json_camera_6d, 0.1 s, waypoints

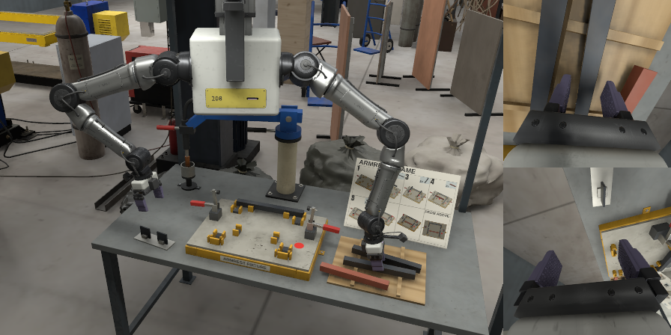R -378 128 1741, 19 91 38, 41 -42 81, 94. L 470 352 1712, 26 90 36, -33 43 -84, 51. Base. Camera 1157, 0 -89 -46
{"right": {"position": [-0.378, 0.128, 1.741], "rotation": [-0.895, -0.003, 0.446, 0.406, -0.420, 0.812], "gripper": 0.094}, "left": {"position": [0.470, 0.352, 1.712], "rotation": [0.909, -0.097, -0.406, -0.328, 0.434, -0.839], "gripper": 0.051}, "base": [0.000, 0.000, 0.000]}

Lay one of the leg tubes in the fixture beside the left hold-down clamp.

{"right": {"position": [-0.378, 0.128, 1.740], "rotation": [-0.895, 0.004, 0.446, 0.403, -0.419, 0.813], "gripper": 0.094}, "left": {"position": [0.468, 0.362, 1.718], "rotation": [0.910, -0.093, -0.404, -0.328, 0.434, -0.839], "gripper": 0.051}, "base": [0.001, 0.000, 0.000]}
